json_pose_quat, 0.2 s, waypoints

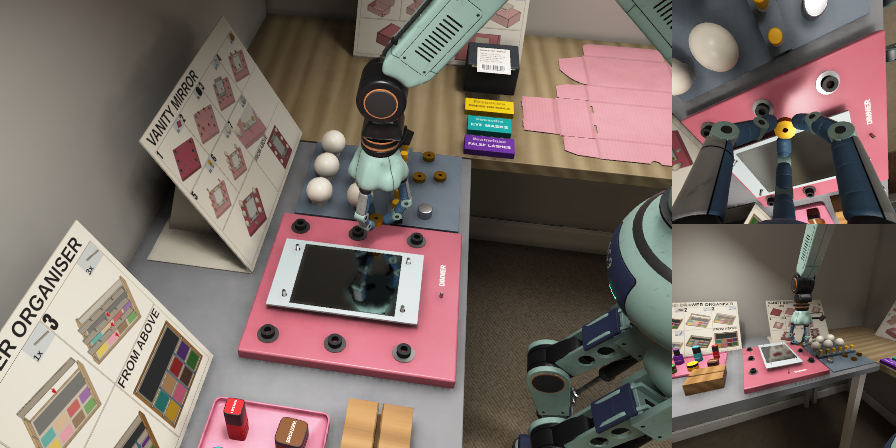R 474 -2 85, 0 -1 -100, -60 80 -1, 20, tips 0 -18 146, 17 9 146, -15 9 146. Base. Camera 407 822 841, 12 -72 -68, -99 -17 1
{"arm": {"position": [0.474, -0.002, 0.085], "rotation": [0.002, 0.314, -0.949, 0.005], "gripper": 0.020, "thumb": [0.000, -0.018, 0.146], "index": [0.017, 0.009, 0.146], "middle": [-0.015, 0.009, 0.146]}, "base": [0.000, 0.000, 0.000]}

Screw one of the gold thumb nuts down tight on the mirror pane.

{"arm": {"position": [0.507, 0.041, 0.087], "rotation": [0.000, 0.413, -0.911, 0.004], "gripper": 0.006, "thumb": [0.000, -0.012, 0.144], "index": [0.009, 0.005, 0.143], "middle": [-0.009, 0.006, 0.143]}}
